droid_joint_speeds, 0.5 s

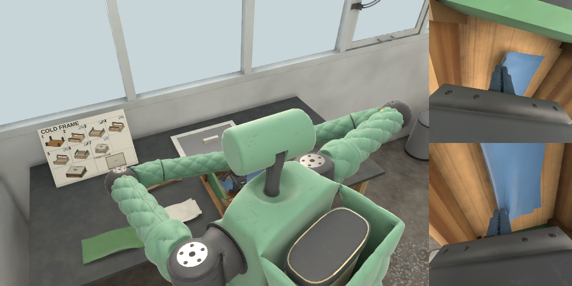R joints 78 95 -108 139 61 -68 -21, 418 -474 50, 9 -3 -99, 94 -33 10, 2. L joints 78 -3 -102 106 -111 82 3, 477 -305 49, 10 -3 -99, 94 -33 10, 3. Torso joints 703. Base. Camera -295 489 1235, 58 -51 -63, -67 -74 -3

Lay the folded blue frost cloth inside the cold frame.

[-0.03, 0.00, -0.02, 0.01, -0.05, 0.03, 0.03, 0.96, -0.02, 0.00, -0.02, 0.02, -0.02, -0.01, 0.02, 0.95, 0.000, 0.000, 0.000, 0.000]
